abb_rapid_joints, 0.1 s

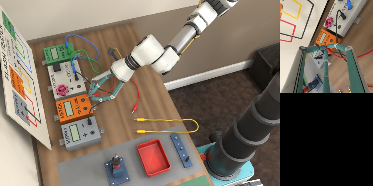R joints -2 37 -31 109 -4 -51 -130, 578 -279 103, 73 -1 -69, -69 1 -73, 7, tips 0 -8 198, 11 3 199, -10 3 199. Torso joints 526. Base. Camera 619 300 981, -21 -51 -84, -95 31 5
MoveAbsJ [-2.3,37.2,-30.7,109.0,-4.1,-51.1,-130.1], vmax, fine, tool0;
g_MoveTo 7.1;
Set_thumb [0.0,-8.1,198.3];
Set_index [10.8,3.4,199.0];
Set_middle [-9.9,3.4,199.1];
Set_torso [525.6];
Set_base [0.0,0.0,0.0];

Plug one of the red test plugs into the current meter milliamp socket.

MoveAbsJ [-2.3,34.8,-31.1,101.2,-6.0,-41.9,-131.9], vmax, fine, tool0;
g_MoveTo 0.0;
Set_thumb [0.0,-4.8,197.4];
Set_index [1.5,0.3,195.4];
Set_middle [0.2,0.2,196.0];
Set_base [0.1,0.0,0.0];
